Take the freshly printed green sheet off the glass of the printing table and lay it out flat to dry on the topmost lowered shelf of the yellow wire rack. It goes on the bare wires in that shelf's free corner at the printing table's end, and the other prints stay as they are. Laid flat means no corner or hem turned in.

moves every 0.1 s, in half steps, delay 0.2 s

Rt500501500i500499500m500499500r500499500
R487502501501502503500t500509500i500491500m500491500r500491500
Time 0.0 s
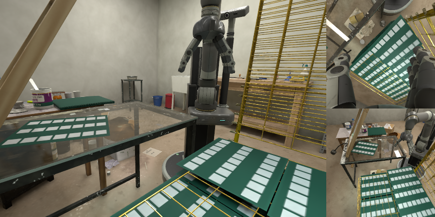C514 R541499414500600500600500496153t500408676i530590678m500590678r470590678e569451507

R468508500503502507500t500512500i500488500m500488500r500488500
R441516501504504512500t500511499i500489499m500489499r500489499
R417522502503508517500t500508499i500490499m500490499r500490499
R402524501505510521500t500507500i500489500m500489500r500489500
R400526502507510522500t500507500i500495500m500495500r500495500
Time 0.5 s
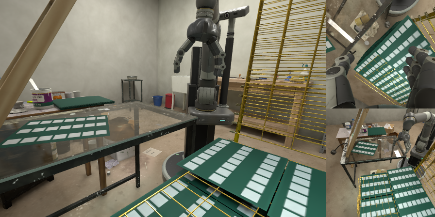C514 R528503415491600502599509492132t500421676i530576678m500576678r470576678e567452504

R401526500506508523500t500507500i500495500m500495500r500495500
R398526501504508522500i500499500m500499500r500499500
R401526500504510522500t500501501i500495501m500495501r500495501
R399528499506510523500t500500499i500498500m500498500r500498500
R399528499505508525500t500503499
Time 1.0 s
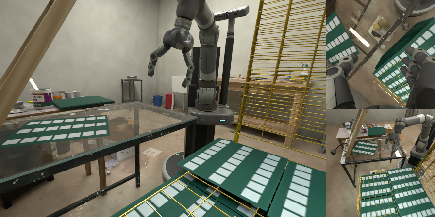C514 R500510415472596510594529484117t500428676i530568678m500568678r470568678e562455496

R399528499505508525500t500507500i500497500m500497500r500497500
R401528500506510523500t500516501i500492500m500492500r500492500
R402530499504510522500t500502500i500498500m500498500r500498500
R399530499505508525500t500497500i500502500m500502500r500502500
R400530498505508525500i500505500m500505500r500505500
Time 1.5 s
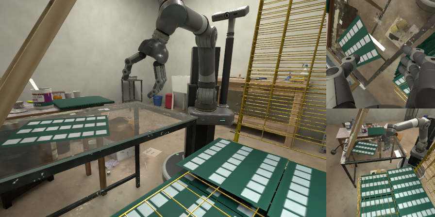C514 R471518416454587519584549478101t500438677i530562678m500562678r470562678e556461486

R401532496506508523500
R399532496506508523500
R400532498505510525500
R401534496505510525500
R400534495505508525500
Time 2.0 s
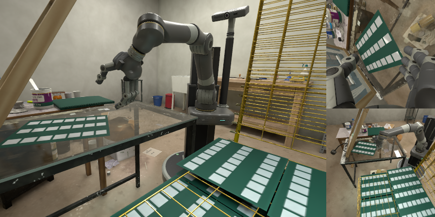C514 R443526416439574529569567474112t500431676i530566678m500566678r470566678e546472473

R400534495505508525500
R413540497505508521500
R433548496503504517500
R458550498502502511500
R484546499501500506500
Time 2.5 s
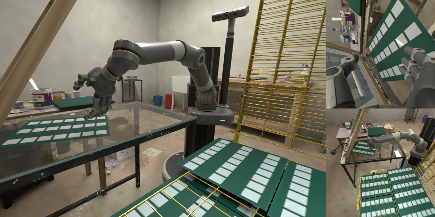C514 R418537415429559538553581473112t500431676i530566678m500566678r470566678e534490462

R499532497
R504512498
hold
R500500500
hold
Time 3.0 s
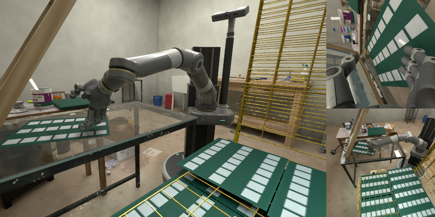C514 R416544415428557538551582473112t500431676i530566678m500566678r470566678e534493460

R500508500
R500520500
R501524498
R501520498500498500500
R504512498500490500500
R508508496500480500500
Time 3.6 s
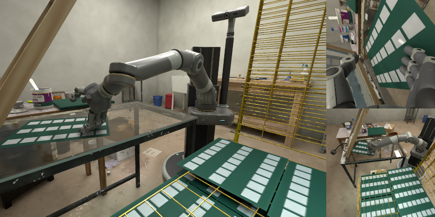C514 R416548415427557538551582474111t500431676i530565678m500566678r470566678e534493459

R512506493500474500500
R514506490500470500500i500503499m500503499r500503499
R514506490500468500500i500504499m500504499r500504499
R515506488500468500500i500505499
R517506490500468500500m500505499r500505499
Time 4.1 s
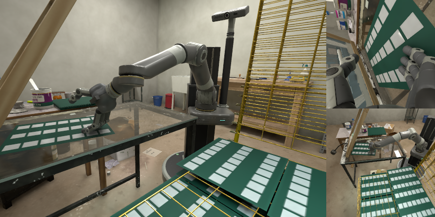C514 R419548412420557519555582487110t500431676i530564678m500564678r470564678e540481467

R517506490500468500500i500506500
R517506490499470497500m500506500r500506500
R515506488499470497500i500506500
R515506488500468500500
R516508491500468500500i500506499m500505499
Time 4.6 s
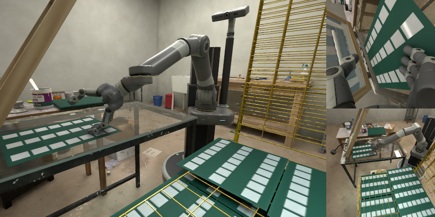C514 R423548409418557496557582503112t500431676i530566678m500566678r470566678e544471476

R517508492500468500500r500505499
R517508490500468500500
R517508490500468500500
R517508490500468500500
R518508491498468499500
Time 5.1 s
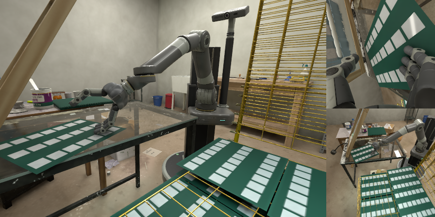C514 R427548406423557472553582520112t500431676i530566678m500566678r470566678e546464485

R518508491498468499500
R518508491500468500500m500505500
R518508488500468500500e481492531
R517508490499468497500r500506500e475494534
R516508491499468497500e480498523
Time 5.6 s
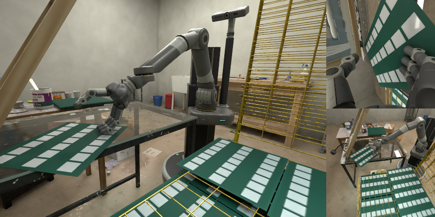C514 R433548403434557450545582535112t500431676i530566678m500566678r470566678e544461493

R516508487500470500500i500507499m500507499
R512508489500476500500
R506508494498486499500r500508499
Rt500500499
Rm500508499
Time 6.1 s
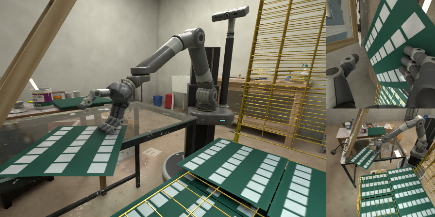C514 R437548401447557437536582544111t500431676i530566678m500565678r470565679e542460497

R498508496r500509498
Ri500508499
Rm500508499
Ri500507500
Rt500502500i500505500m500506499r500505499
R499496497t500510500i500492500m500492500r500492500
